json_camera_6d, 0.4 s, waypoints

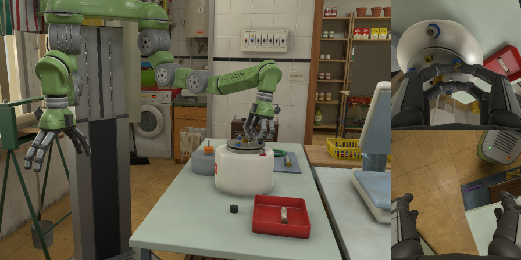R -374 85 982, -2 98 21, 49 -17 86, 126, tips 19 -86 139, 18 86 140, -18 86 139, -18 -86 139. L 225 40 1307, -17 98 11, 54 18 -82, 8, tips 19 13 130, 18 -11 130, -18 -7 130, -18 5 130. Base. Camera 503, 1 -98 -21
{"right": {"position": [-0.374, 0.085, 0.982], "rotation": [-0.873, -0.116, 0.474, 0.487, -0.174, 0.856], "gripper": 0.126, "thumb": [0.019, -0.086, 0.139], "index": [0.018, 0.086, 0.140], "middle": [-0.018, 0.086, 0.139], "ring": [-0.018, -0.086, 0.139]}, "left": {"position": [0.225, 0.040, 1.307], "rotation": [0.824, 0.078, 0.562, 0.542, 0.182, -0.820], "gripper": 0.008, "thumb": [0.019, 0.013, 0.130], "index": [0.018, -0.011, 0.130], "middle": [-0.018, -0.007, 0.130], "ring": [-0.018, 0.005, 0.130]}, "base": [0.000, 0.000, 0.000]}

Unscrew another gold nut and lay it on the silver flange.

{"right": {"position": [-0.374, 0.085, 0.982], "rotation": [-0.873, -0.117, 0.474, 0.487, -0.174, 0.856], "gripper": 0.126, "thumb": [0.019, -0.086, 0.139], "index": [0.018, 0.086, 0.139], "middle": [-0.018, 0.086, 0.139], "ring": [-0.018, -0.086, 0.139]}, "left": {"position": [0.238, 0.043, 1.300], "rotation": [0.078, -0.020, 0.997, 0.997, 0.022, -0.078], "gripper": 0.000, "thumb": [0.019, 0.010, 0.129], "index": [0.018, -0.006, 0.128], "middle": [-0.018, -0.003, 0.127], "ring": [-0.018, 0.000, 0.127]}, "base": [0.000, 0.000, 0.000]}
